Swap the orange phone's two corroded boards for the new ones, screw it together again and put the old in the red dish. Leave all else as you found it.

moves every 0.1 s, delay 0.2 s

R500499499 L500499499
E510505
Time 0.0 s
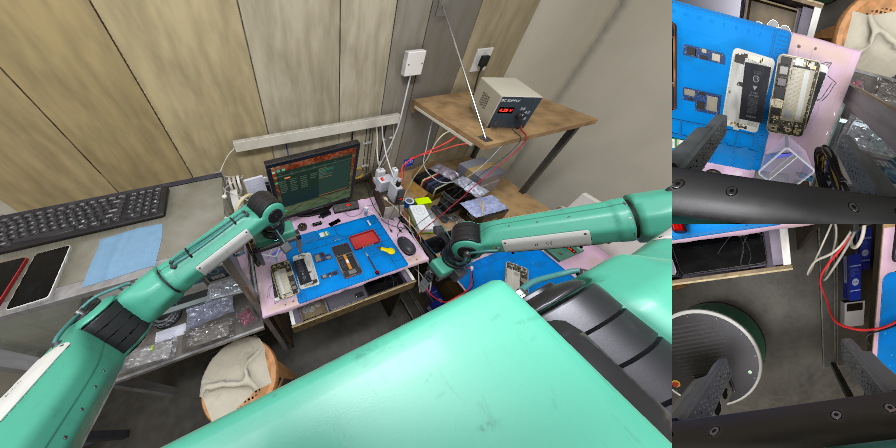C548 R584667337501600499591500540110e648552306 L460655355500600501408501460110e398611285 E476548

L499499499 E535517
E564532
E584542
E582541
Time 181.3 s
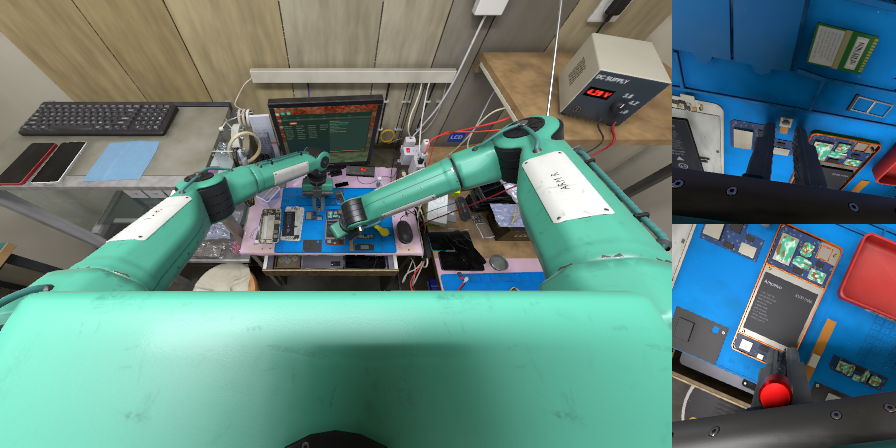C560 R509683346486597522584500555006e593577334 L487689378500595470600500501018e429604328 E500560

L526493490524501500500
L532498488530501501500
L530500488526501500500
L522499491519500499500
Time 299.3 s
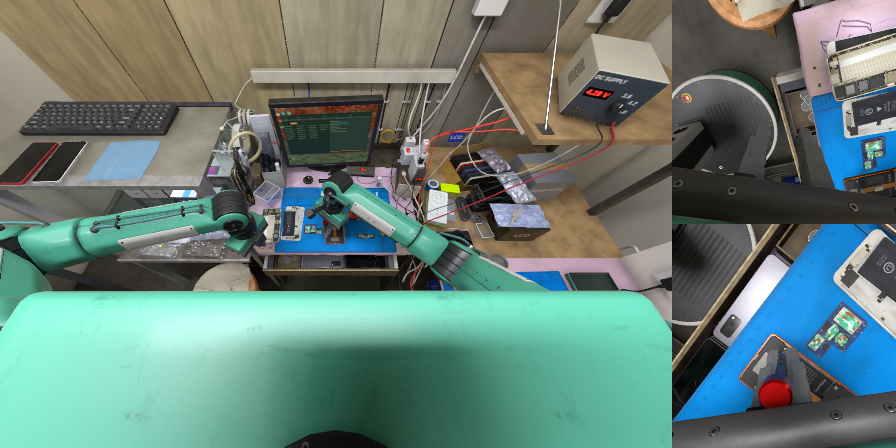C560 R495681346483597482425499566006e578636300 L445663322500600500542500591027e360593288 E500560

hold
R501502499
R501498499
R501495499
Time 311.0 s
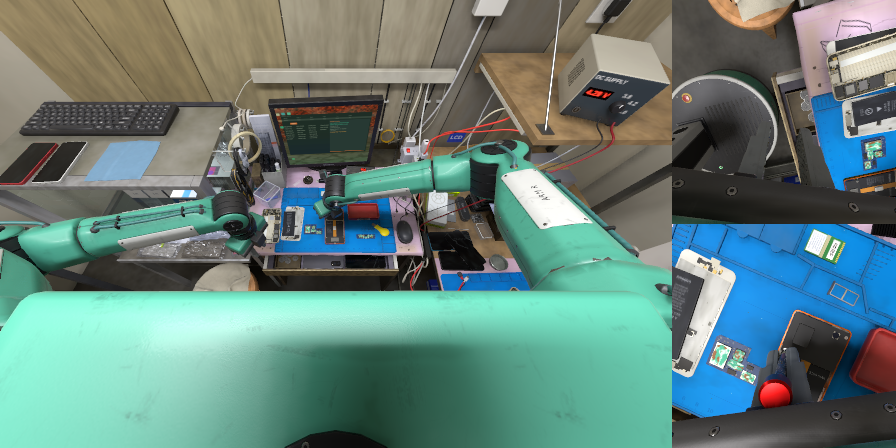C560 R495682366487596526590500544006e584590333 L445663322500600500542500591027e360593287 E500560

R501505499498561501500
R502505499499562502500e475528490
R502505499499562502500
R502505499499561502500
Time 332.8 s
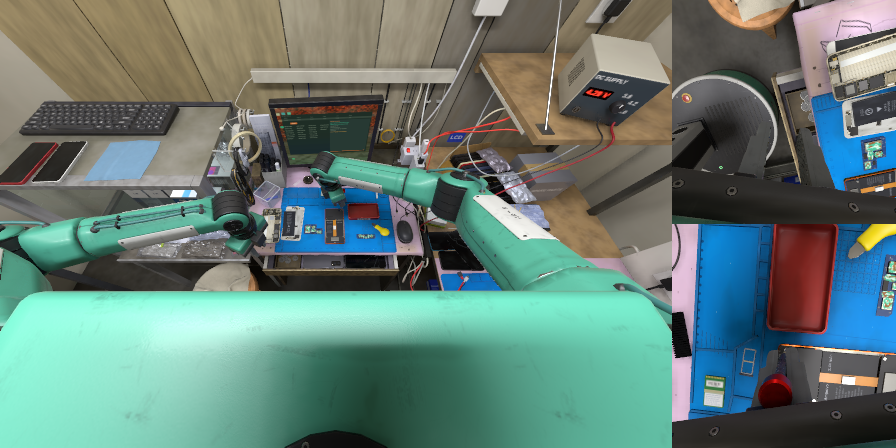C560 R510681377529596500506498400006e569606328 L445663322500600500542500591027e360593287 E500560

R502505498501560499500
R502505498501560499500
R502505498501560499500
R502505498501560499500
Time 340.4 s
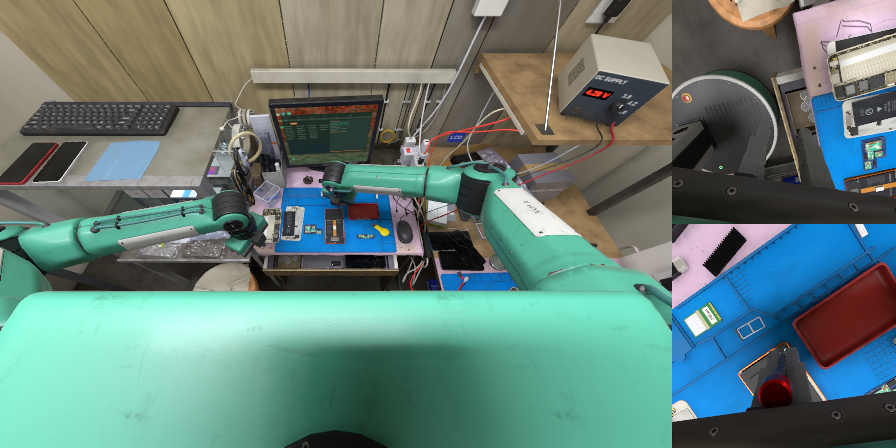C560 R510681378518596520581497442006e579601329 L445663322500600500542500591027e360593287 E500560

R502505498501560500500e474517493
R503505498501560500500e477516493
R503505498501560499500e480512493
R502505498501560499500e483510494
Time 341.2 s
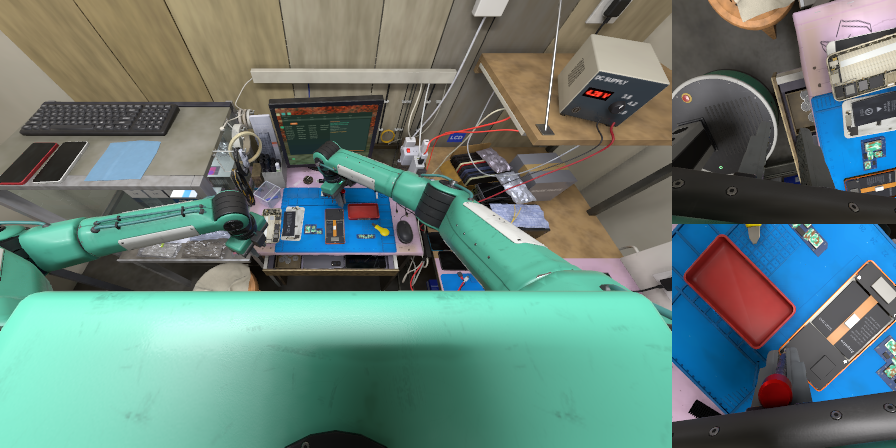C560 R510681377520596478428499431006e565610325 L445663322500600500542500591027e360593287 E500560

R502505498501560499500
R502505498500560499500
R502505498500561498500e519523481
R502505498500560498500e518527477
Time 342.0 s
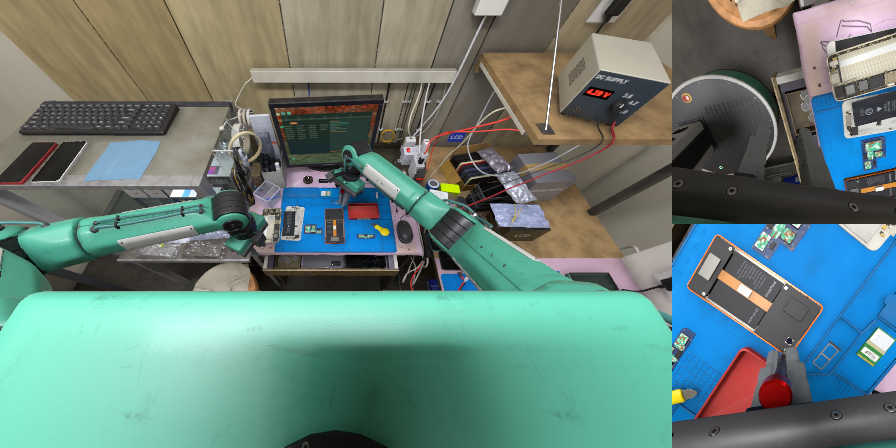C560 R510681377478596483445502584006e579626311 L445662322500600500542500591027e360592287 E500560

R502505498500520499500
hold
hold
hold
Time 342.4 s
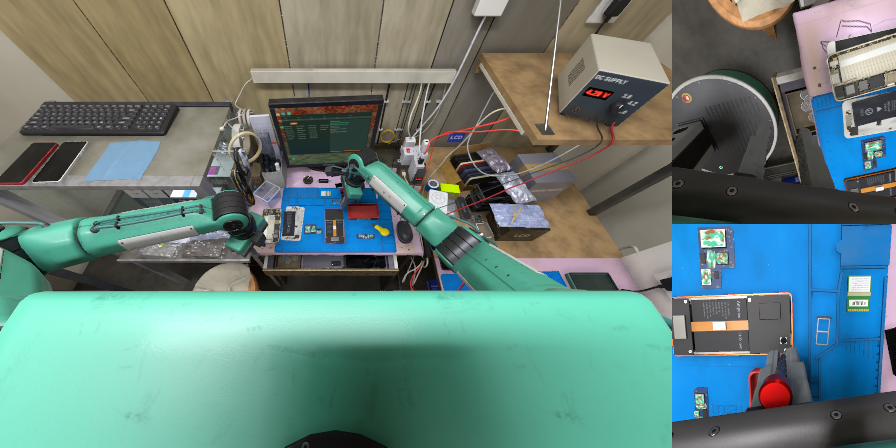C560 R509682377474596495485501599006e581630307 L445663322500600500542500591027e360593287 E500560

R501502498499501499500
R500499499499500499500
R500498499499489500500
R500498498500476500500
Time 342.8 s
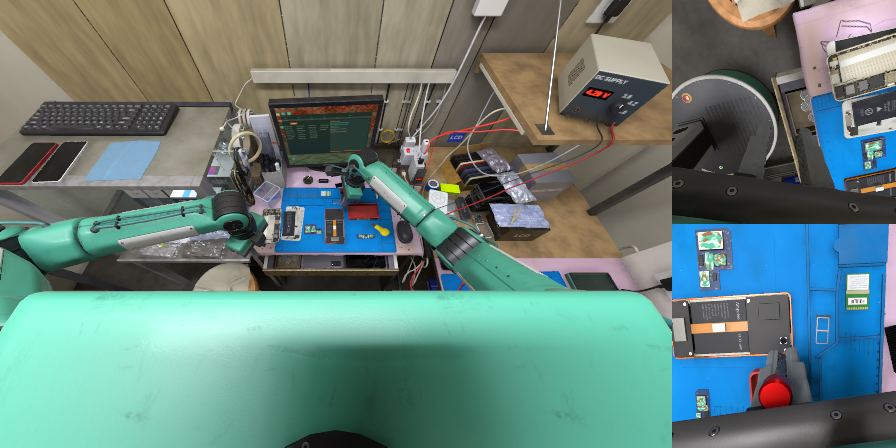C560 R509681377474596495486502599006e581630307 L445663322500600500542500591027e360593287 E500560

R501498499500461501500
R501498499500449501500
R501498499500444501500
R501498499500442501500e476477522
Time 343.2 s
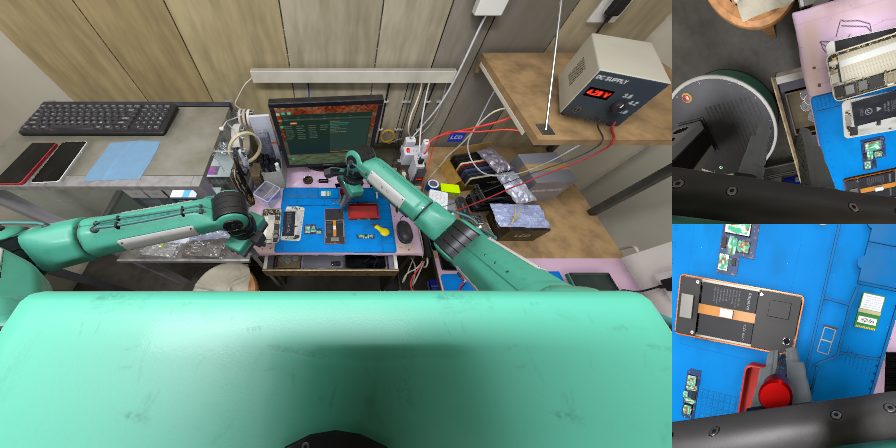C560 R509681377478596483446502584006e578623314 L445663322500600500542500591027e360593287 E500560

R501498499500443501500
R501499499500443501500
R501499499500443501500
R501499499499442501500
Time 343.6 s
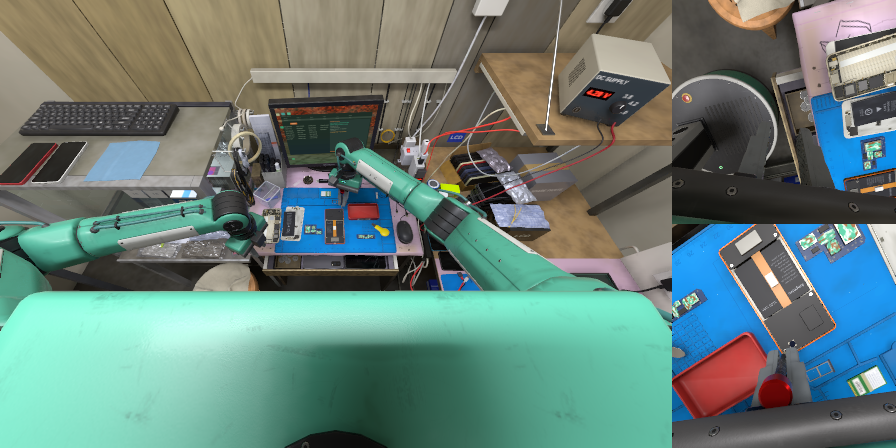C560 R510681377497596471401502516006e569614322 L445663322500600500542500591027e360593287 E500560

R501498499499442501500
R502498499500443501500e494492506
R501499499500443502500
R501499499499442502500
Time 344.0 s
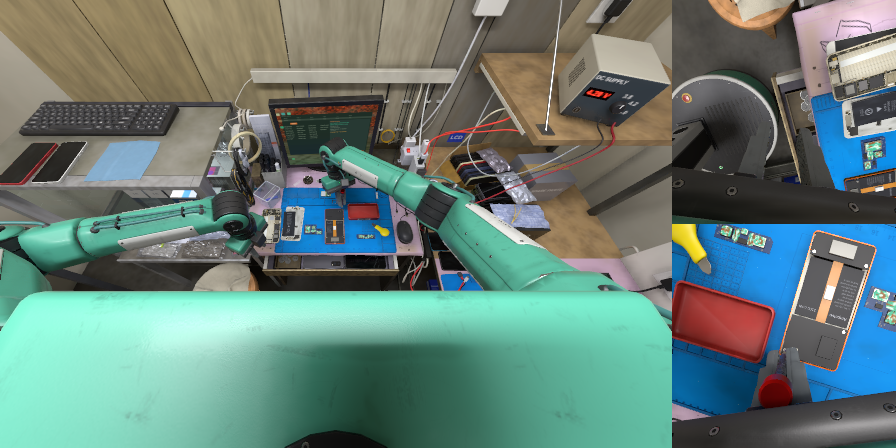C560 R510681377519595477423500436006e565608326 L445663322500600500542500591027e360593287 E500560

R501499500499442501500
R501499500500443501500
R501499499499443502500e520494503
R501499499499442501500
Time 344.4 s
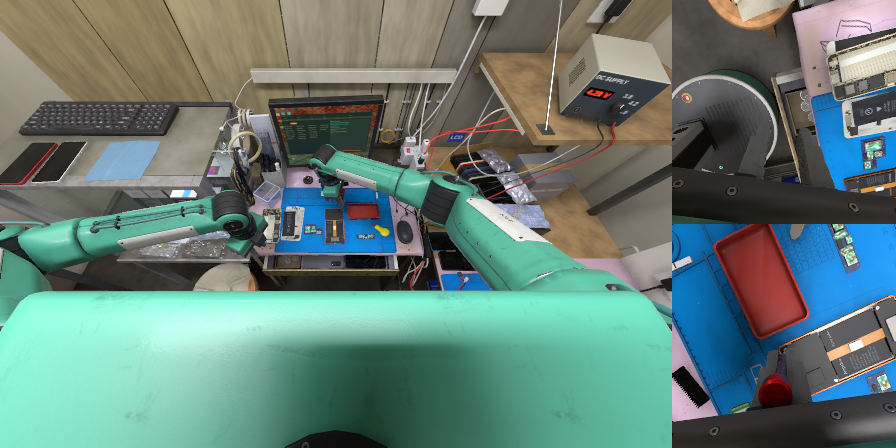C560 R510681377529596497497498400006e570605328 L445663322500600500542500591027e360593287 E500560

R501499499499444501500
R501499499500443501500
R501499499499442502500
R500499499499442502500
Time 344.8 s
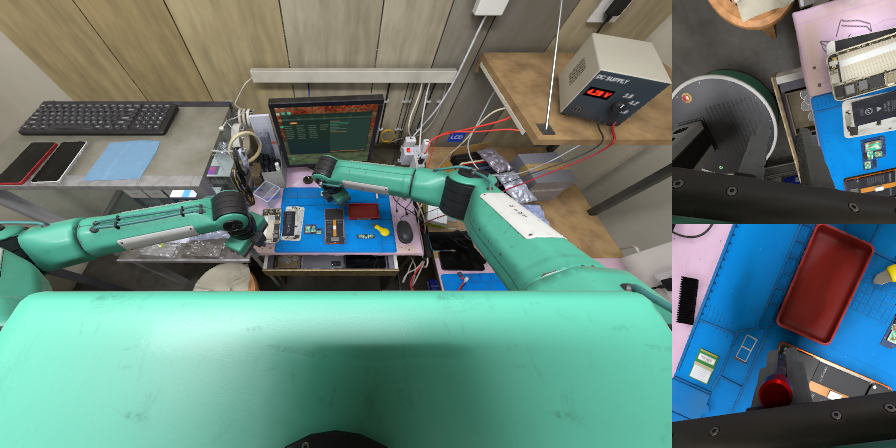C560 R510681377521596518572497431006e581600329 L445662322500600500542500591027e360592287 E500560

R500499500499443501500
R501500499500444501500
R501499499500451501500
R501500499500458501500
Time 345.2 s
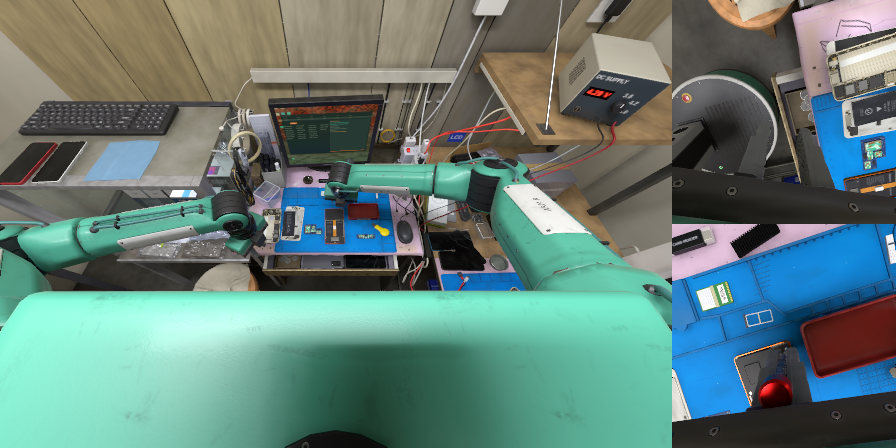C560 R510681377499597525600498509006e592593330 L445662322500600500542500591027e360592287 E500560

R501501499500469501500
R501502499500479500500
R501502499500490500500
hold
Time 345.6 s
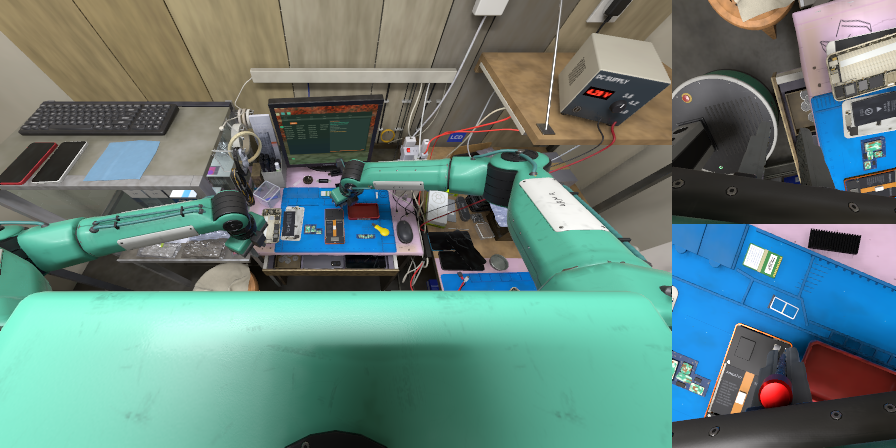C560 R510681377485597520580500560006e596590330 L445662322500600500542500591027e360592287 E500560

hold
hold
R501500499
R501498499500500499500
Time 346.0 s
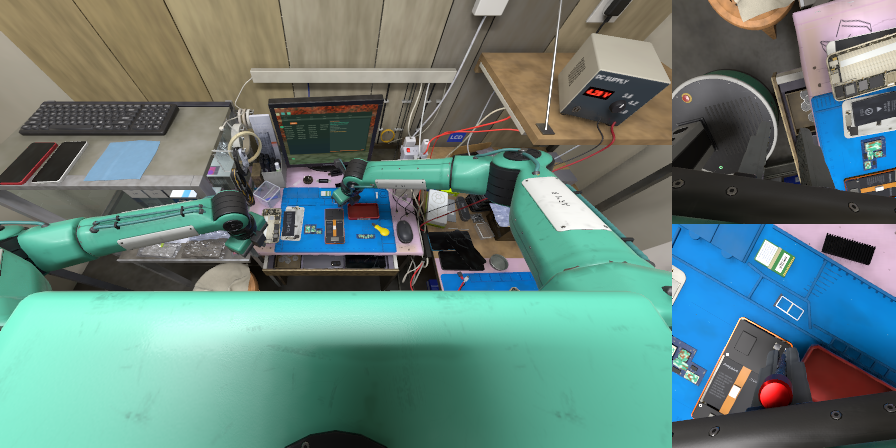C560 R510681377483597519576500565006e596590330 L445662322500600500542500591027e360593287 E500560

R501500499
R501502499
hold
hold
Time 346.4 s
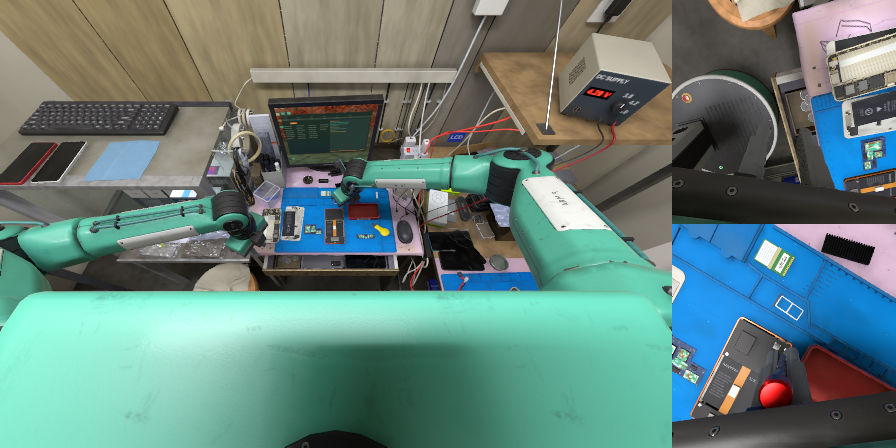C560 R510681377484597519576500565006e596590330 L445662322500600500542500591027e360592287 E500560

hold
hold
R502504499500513500500
R502505499500528500500
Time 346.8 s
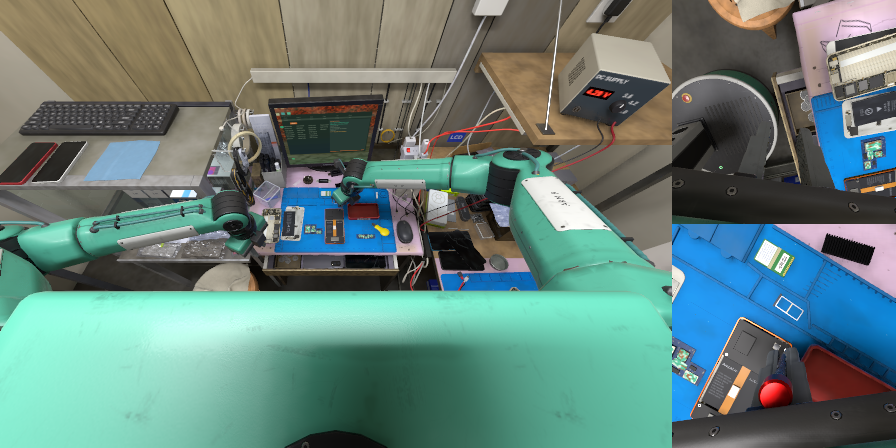C560 R510681377484597519576500565006e596590330 L445662322500600500542500591027e360593287 E500560

R502505499499542499500
R501506499499554498500e479521497
R502506499500559498500
R502505498500561499500
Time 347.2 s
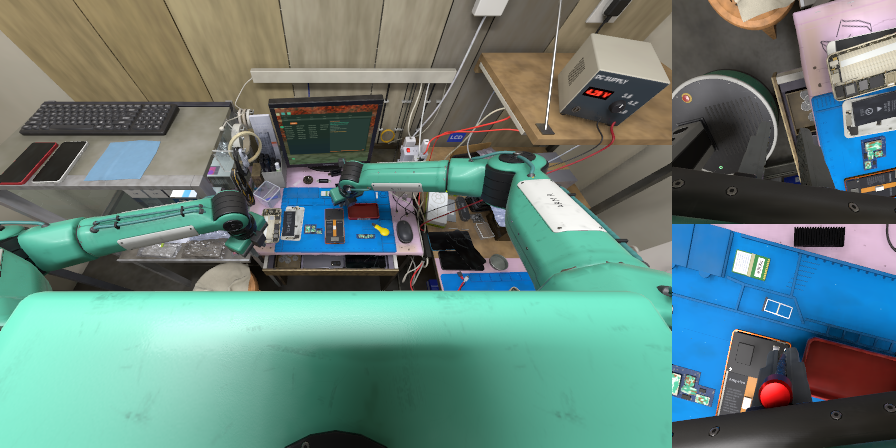C560 R510681378494597524597499525006e591594330 L445662322500600500542500591027e360593288 E500560

R502505499500560499500
R502505499500562499500
R502505498501561499500
R502505498501560499500
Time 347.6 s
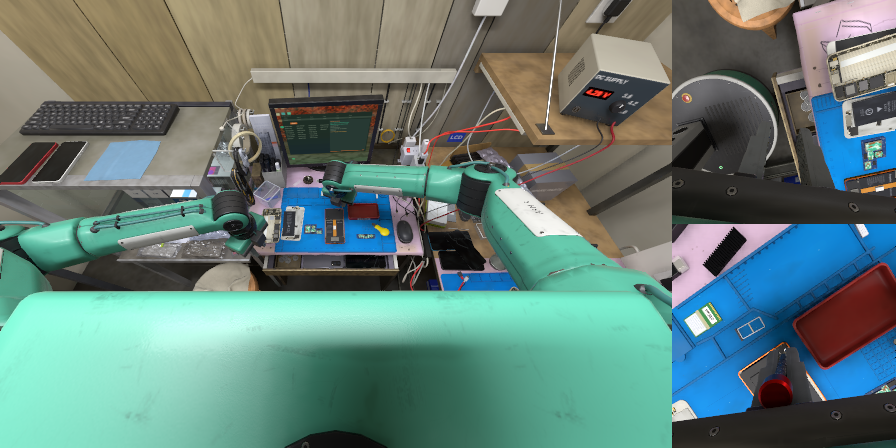C560 R510681378518596519581497441006e579601329 L445663322500600500542500591027e360593287 E500560

R503505498501561499500
R503505498501561499500e475515492
R502505498501561499500e479514492
R502505498501562499500e483512493
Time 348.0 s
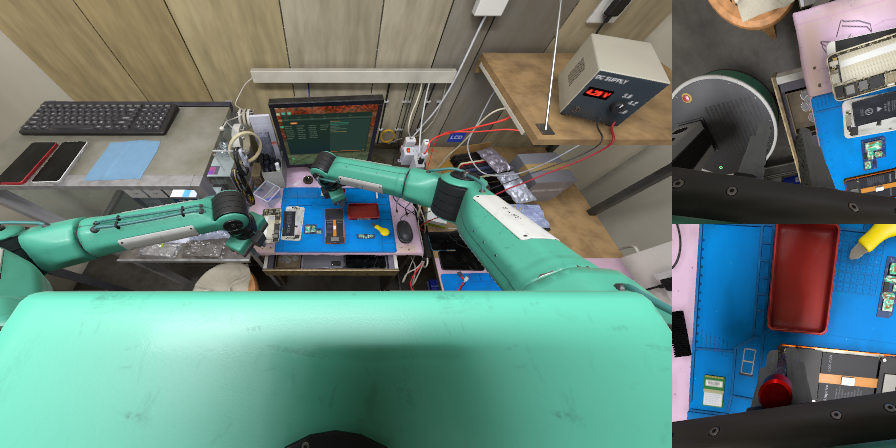C560 R510681378528596500508497400006e569606328 L445663322500600500542500591027e360592287 E500560

R502505498501560499500
R502505498501560499500
R502505497501560498500
R502505497501561498500
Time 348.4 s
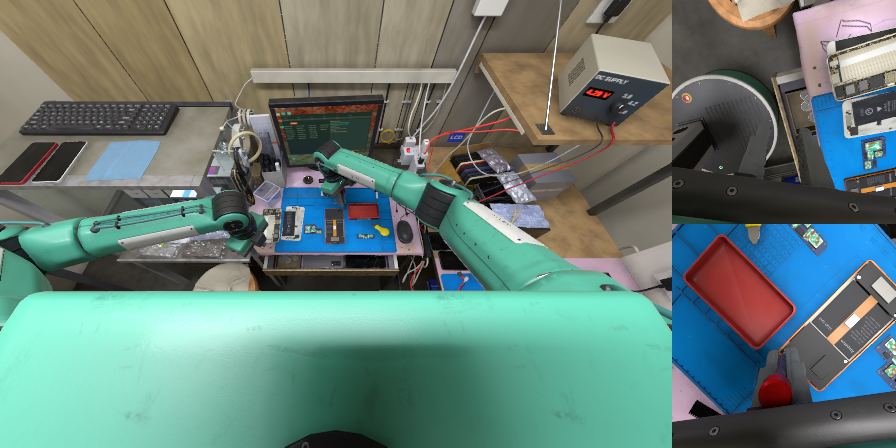C560 R510681377520596478428499431006e565610325 L445663322500600500542500591027e360593287 E500560

R502505497501562499500
R502505498501561499500e517522484
R502505498500561498500
R501505498500561498500
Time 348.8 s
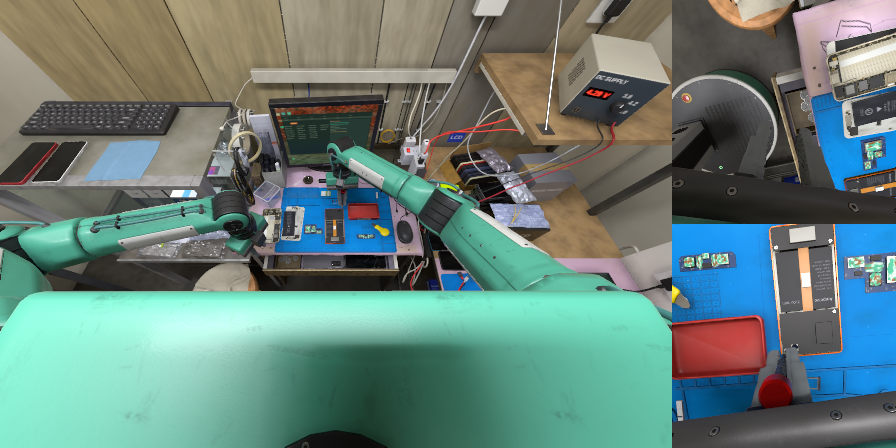C560 R510681377498596471401501511006e571616321 L445663322500600500542500591027e360593287 E500560

R501505498500560499500
R502505498500559499500
R502505498500548499500e508522476
R502505498500536499500
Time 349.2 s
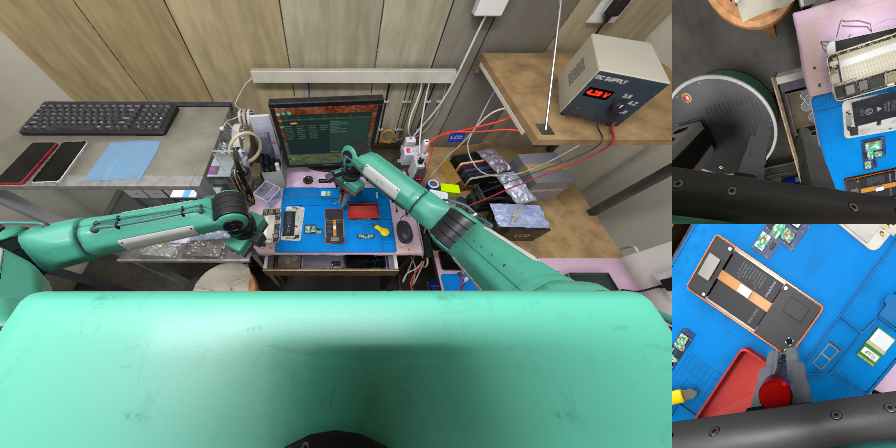C560 R509681377478596484445502583006e580625312 L445663322500600500542500591027e360593287 E500560

R502505498499520499500
R502505498499508499500
hold
hold
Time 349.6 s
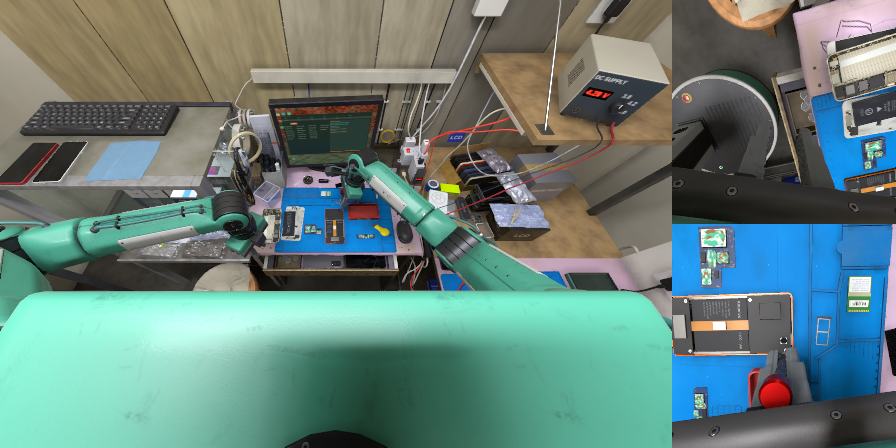C560 R509682377474596495485502599006e581630307 L445663322500600500542500591027e360593288 E500560

R501502498
R501499499
R500498499500490500500
R500498499500476500500
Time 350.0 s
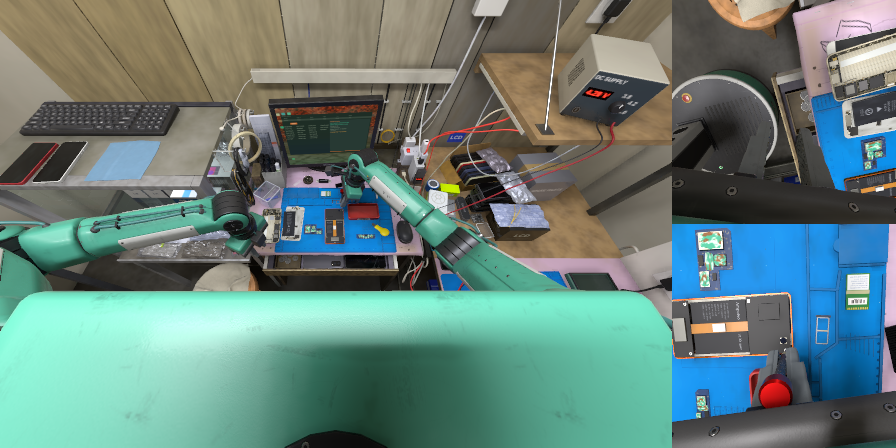C560 R509682377474596494485502599006e581630307 L445663322500600500542500591027e360593287 E500560

R500498498499461500500
R501498499499449501500
R502498499500444501500
R501498499500443501500
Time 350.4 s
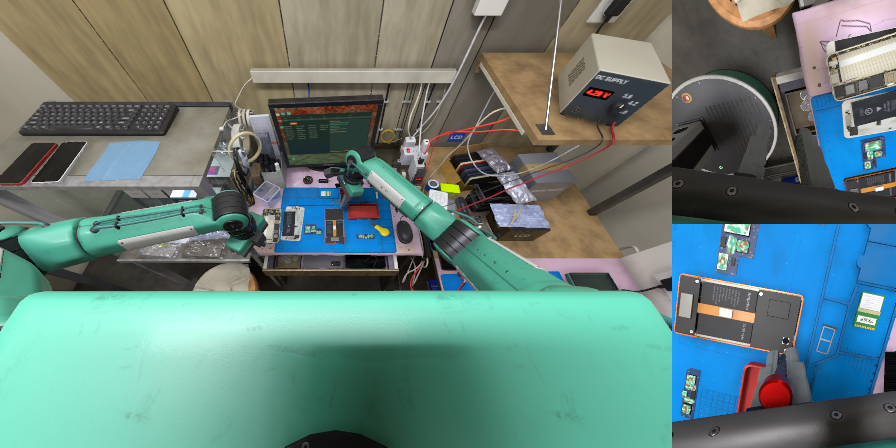C560 R509681377479596483446503584006e578623314 L445663322500600500542500591027e360593287 E500560

R501498499500443501500e475480519
R501498499499442502500
R501499498499442501500
R501499499500443501500
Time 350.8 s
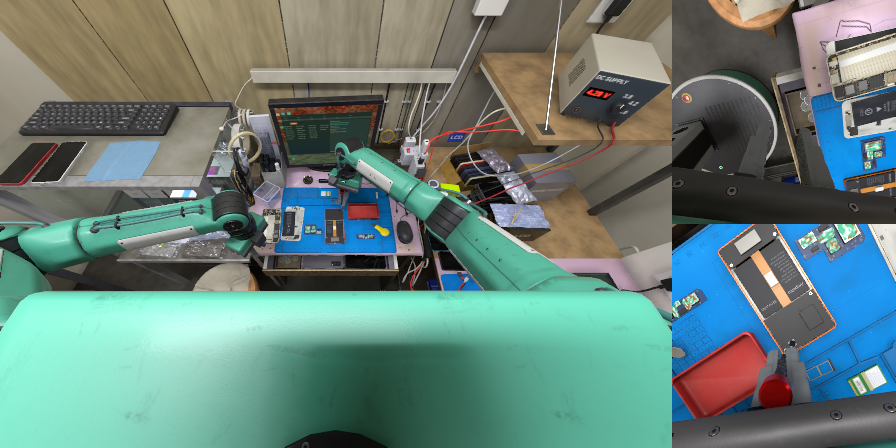C560 R510681377497596471401502516006e569614322 L445663322500600500542500591027e360593287 E500560

R501499499500443502500
R502499500500442502500
R502499499500442501500
R501499499500443501500e504494504
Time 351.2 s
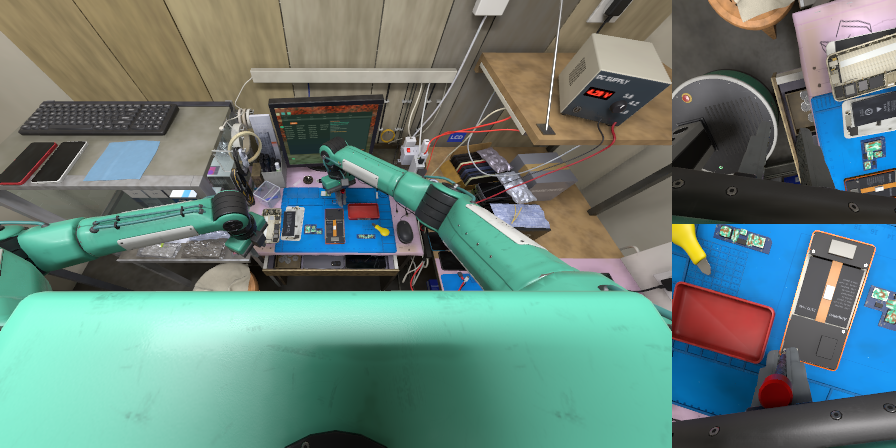C560 R510681377519595477423500437006e565608326 L445662322500600500542500591027e360592287 E500560

R501499500499444501500
R501499500499443501500
R501499499499442501500
R501499499499442502500e523492503
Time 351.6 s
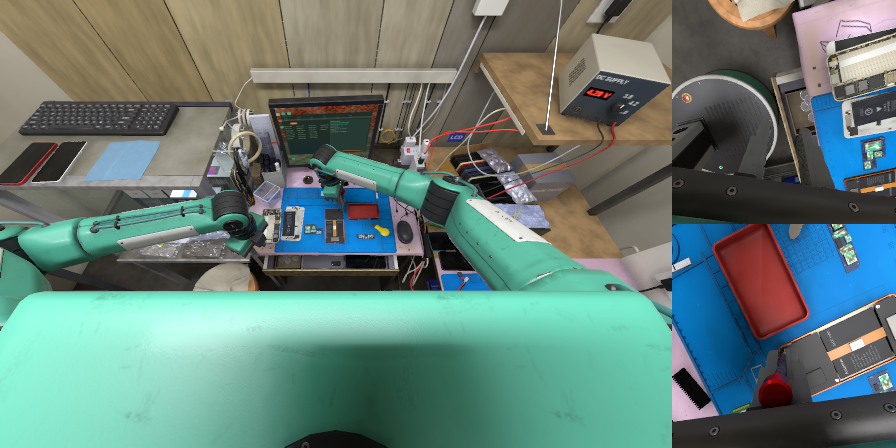C560 R510681377529596497496498400006e570605328 L445663322500600500542500591027e360593287 E500560

R501498499499442502500
R501499499499442501500
R500499499500443501500
R500500499499444501500
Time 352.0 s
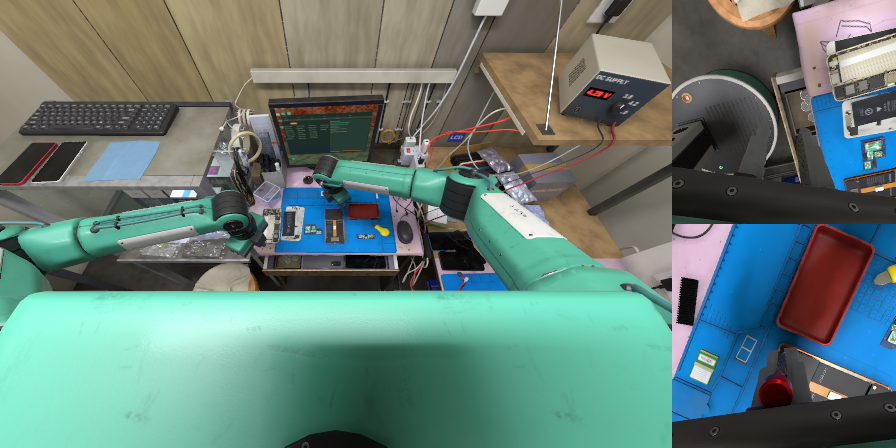C560 R510681377520596518573497431006e581600329 L445663322500600500542500591027e360593287 E500560

R500500499499450501500
R501500499500458501500
R501501499500470501500
R501502499500480501500
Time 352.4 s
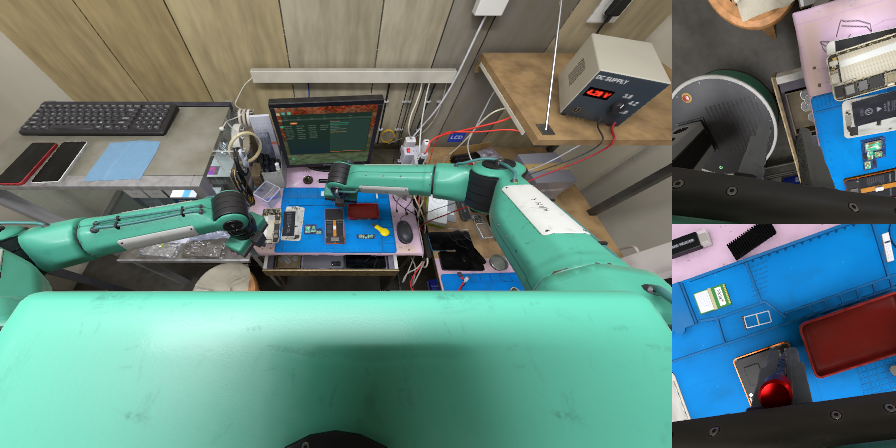C560 R510681377501597525600498502006e590594330 L445663322500600500542500591027e360593287 E500560

R501502499500489500500
hold
hold
R502504499499513500500
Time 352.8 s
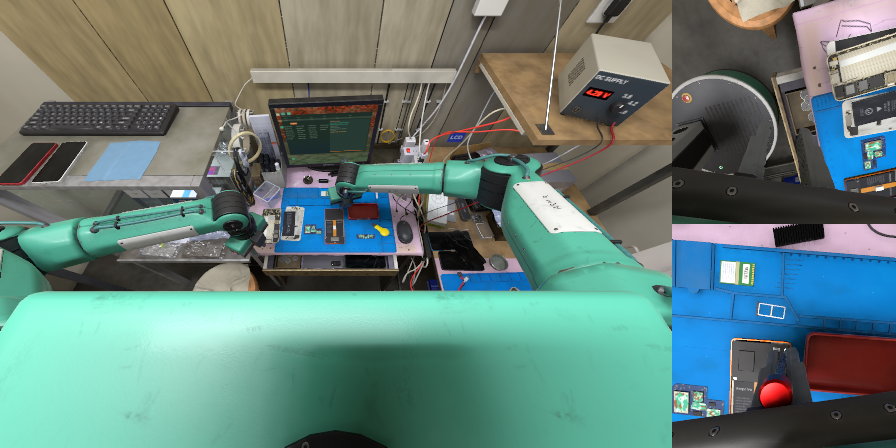C560 R510682377494597525596499528006e593593330 L445663322500600500542500591027e360593287 E500560

R502505499499527500500
R502505499500541499500
R502505499500551499500e476520497
R502505499500556499500e472522496
